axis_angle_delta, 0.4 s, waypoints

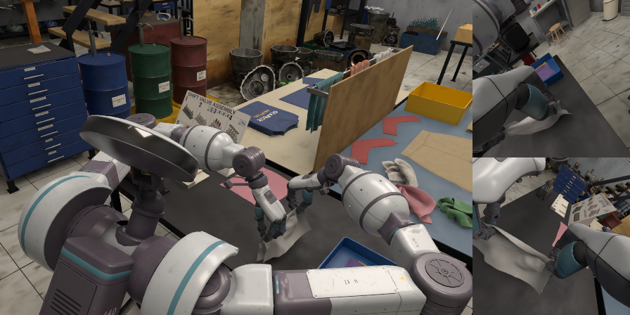R 690 -205 127, 0 0 -100, 19 98 0, 0, tips 23 52 151, 25 69 154, 6 60 152. L 514 -168 123, -1 1 -100, 19 98 0, 0, tips 21 -46 154, 29 -65 155, 4 -64 155. Base. Camera -274 -463 941, 74 40 -53, 50 -86 5

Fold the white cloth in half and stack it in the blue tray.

right position: -0.7 -6.9 -0.9; rotation: -0.50 0.50 0.71 0.7; thumb: 0.3 2.6 -1.2; index: 0.4 -2.2 -0.9; middle: 0.0 -0.6 -0.3
left position: -0.7 -7.0 -0.8; rotation: -0.66 -0.53 0.53 0.6; thumb: 0.4 -3.6 -1.6; index: 0.0 2.5 -1.1; middle: 0.2 1.2 -0.6
base: 0.0 0.0 0.0
